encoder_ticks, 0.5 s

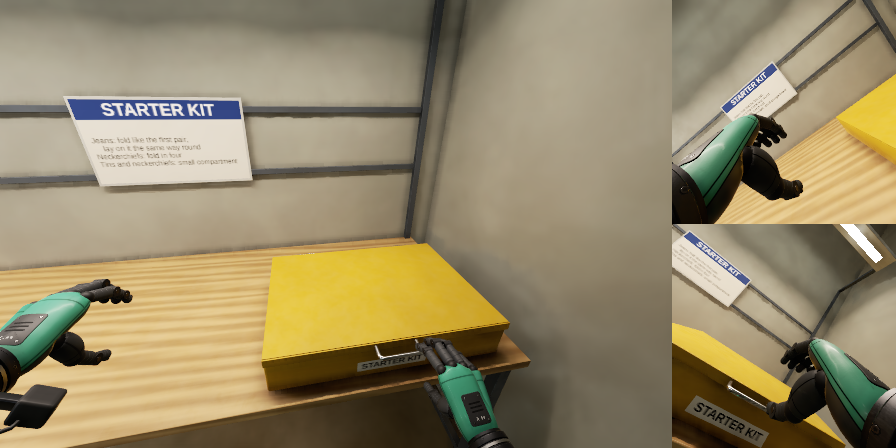R joints 20 79 -81 127 -75 -72 130, 388 -254 1016, 85 3 -53, 53 2 85, 62, tips 14 8 124, 21 85 126, 4 86 125, -13 86 122, -28 90 109. L joints 44 103 -59 142 -4 -36 98, 446 290 1172, 61 -5 -79, -79 7 -61, 69, tips 15 -5 124, 22 -89 125, 4 -89 125, -13 -90 122, -28 -91 108. Torso joints 395. Base. Head -10 24. Camera 97 -16 1487, 89 -16 -42, -17 -98 0
2278,2941,1129,3490,1198,1234,3525,62,14,8,124,21,85,126,4,86,125,-13,86,122,-28,90,109,2547,3223,1372,3664,2002,1635,3164,69,15,-5,124,22,-89,125,4,-89,125,-13,-90,122,-28,-91,108,395,0,0,2048,1934,2322

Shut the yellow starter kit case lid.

2285,3079,1148,3614,1260,1281,3528,80,15,-3,124,21,96,126,4,96,125,-13,97,122,-28,97,106,2547,3223,1372,3664,2003,1635,3164,70,15,-5,124,21,-90,125,4,-89,125,-13,-89,122,-28,-91,108,395,0,0,2048,1934,2322
